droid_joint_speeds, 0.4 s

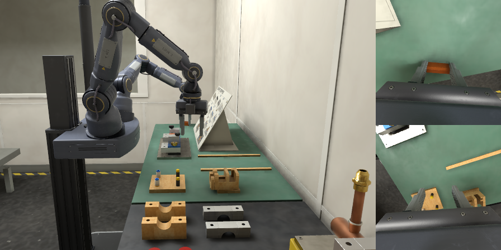R joints 6 20 -3 108 -24 52 -71, 418 -296 161, 0 0 -100, 97 -22 0, 60. L joints 72 52 56 94 -71 62 -100, 417 465 21, 0 0 -100, -94 33 0, 48. Torso joints 582. Base. Camera 358 -1364 449, 4 97 -24, 100 -4 0

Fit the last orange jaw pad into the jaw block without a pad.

[0.00, 0.00, 0.00, 0.00, 0.00, 0.00, 0.00, 0.46, 0.03, -0.20, 0.12, 0.02, 0.20, 0.13, -0.08, 0.66, 0.000, 0.000, 0.000, 0.000]
